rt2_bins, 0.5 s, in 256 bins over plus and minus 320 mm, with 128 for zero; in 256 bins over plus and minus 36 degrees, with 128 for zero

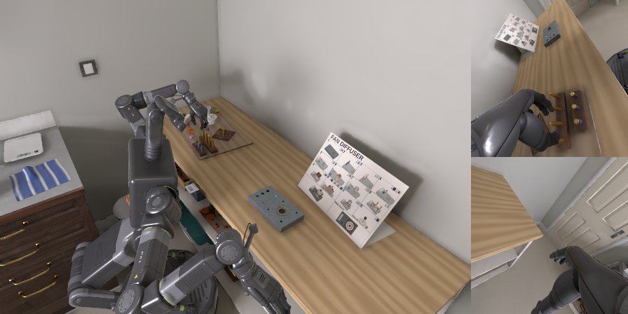R 298 -603 183, 0 0 -100, 70 -72 0, 96, tips 15 -12 123, 21 106 124, 4 106 125, -13 107 122, -28 104 102. L 310 469 145, 0 15 -99, -64 76 12, 38, tips 15 -20 124, 23 -73 126, 6 -73 125, -10 -40 66, -22 -39 60. Base. Camera 90 -1040 1033, 22 78 -59, 96 -28 -1

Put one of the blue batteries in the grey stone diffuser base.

0 128 128 128 128 128 128 0 128 128 128 128 128 128 128 128 128 128 128 128 128 128 128 120 125 120 104 129 136 154 128 128 128 128 128 128 128 128 128 128 128 128 128 128 128 128 128 128
